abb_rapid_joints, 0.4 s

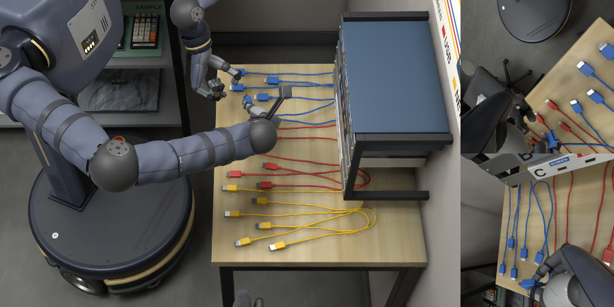R joints 93 20 -112 79 -34 55 -140, 472 60 105, -80 51 -33, 55 40 -73, 0, tips 15 41 124, 16 61 125, 6 45 64, -10 42 56, -22 42 51. L joints 98 34 -101 136 64 -75 -57, 426 70 123, 85 3 -52, 48 37 80, 18, tips 17 -24 106, 17 -70 108, 6 -43 74, -10 -40 66, -21 -39 60. Torso joints 647. Camera 886 -827 1394, -26 49 -84, 90 43 -3
T_ROB_R: MoveAbsJ [93.5,20.5,-112.1,78.5,-33.6,54.6,-140.0], vmax, fine, tool0;
T_ROB_R: g_MoveTo 0.0;
T_ROB_R: Set_thumb [15.2,41.4,124.1];
T_ROB_R: Set_index [16.1,61.1,125.1];
T_ROB_R: Set_middle [6.4,45.0,63.8];
T_ROB_R: Set_ring [-10.4,41.9,56.1];
T_ROB_R: Set_little [-22.0,41.7,51.2];
T_ROB_L: MoveAbsJ [97.6,34.3,-100.8,135.8,63.6,-74.7,-57.2], vmax, fine, tool0;
T_ROB_L: g_MoveTo 18.3;
T_ROB_L: Set_thumb [17.1,-23.5,106.3];
T_ROB_L: Set_index [16.9,-70.1,107.6];
T_ROB_L: Set_middle [6.4,-43.4,74.0];
T_ROB_L: Set_ring [-9.7,-39.9,66.1];
T_ROB_L: Set_little [-21.4,-39.0,59.6];
Set_torso [647.0];

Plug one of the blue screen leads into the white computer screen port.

T_ROB_R: MoveAbsJ [90.0,22.8,-110.4,77.8,-29.7,51.8,-136.2], vmax, fine, tool0;
T_ROB_R: Set_thumb [18.3,70.3,109.5];
T_ROB_R: Set_index [20.4,33.6,112.3];
T_ROB_R: Set_middle [6.3,44.6,63.9];
T_ROB_R: Set_ring [-10.6,42.1,56.1];
T_ROB_R: Set_little [-21.6,41.7,51.0];
T_ROB_L: MoveAbsJ [94.2,38.0,-99.3,134.4,62.3,-71.0,-52.1], vmax, fine, tool0;
T_ROB_L: g_MoveTo 18.1;
T_ROB_L: Set_thumb [17.0,-22.9,106.0];
T_ROB_L: Set_index [17.0,-70.2,107.6];
T_ROB_L: Set_middle [6.4,-43.5,73.7];
T_ROB_L: Set_ring [-9.8,-39.9,65.9];
T_ROB_L: Set_little [-21.1,-39.4,59.3];
